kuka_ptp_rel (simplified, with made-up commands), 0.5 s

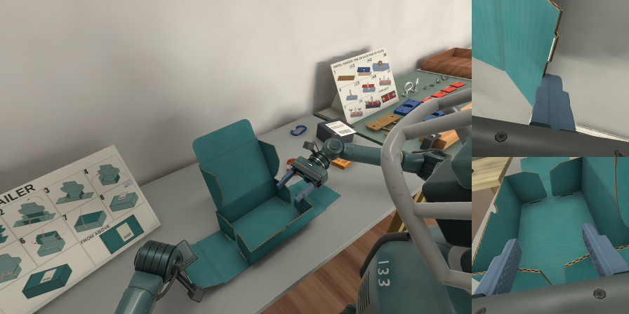R joints 54 55 -56 102 133 -56 113, 455 -102 86, 1 95 -32, 100 -1 0, 67. L joints 99 74 -96 120 -99 67 -130, 463 285 65, 43 -16 -89, 2 99 -17, 0. Torso joints 253. Base. Camera 81 313 633, 69 -43 -59, -59 -80 -10

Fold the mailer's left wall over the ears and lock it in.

R: GRIP(68.0)
L: PTP_REL {A1 4.05, A2 -4.81, A3 3.57, A4 -10.05, A5 25.72, A6 2.91, A7 -11.29}
L: GRIP(30.0)
